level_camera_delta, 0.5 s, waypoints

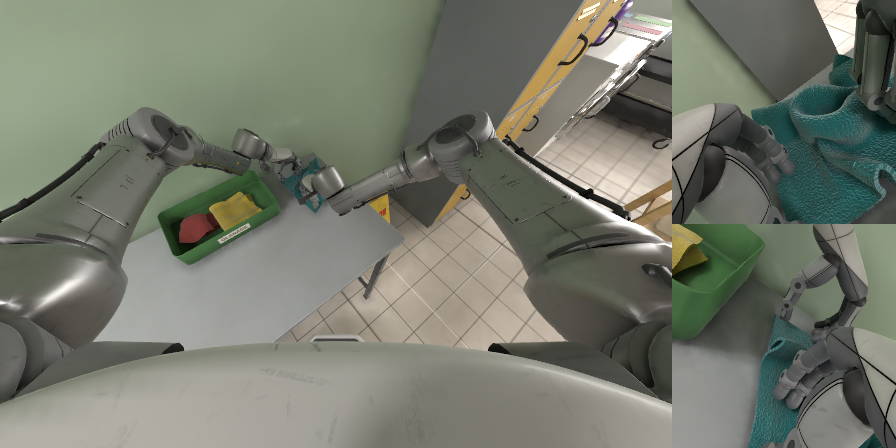R -95 670 531, -1 100 2, -51 -3 86, 41, tips 14 22 134, 25 79 136, 7 79 136, -11 80 132. L -187 669 661, 2 100 1, -78 2 -62, 44, tips 14 -20 134, 25 -80 135, 7 -80 135, -12 -82 132. Base. Head 0 57. Camera 1496, 0 84 54, 100 0 0

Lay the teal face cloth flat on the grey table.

R500507500500500500501t500500500i500500499m500500500r500500500 L500503500t500500500i500500500m500500500r500500500 B500500500 E500500
